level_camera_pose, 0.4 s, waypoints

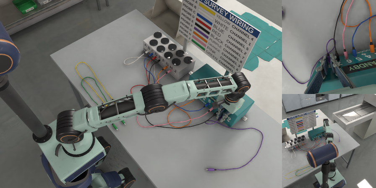R 373 1081 567, 0 100 -1, -63 1 78, 10. Base. Camera 1134, -2 84 55, 100 2 0
R593770392500600499437501578010 B500500500

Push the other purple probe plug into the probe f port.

R593770392500600499437501578021
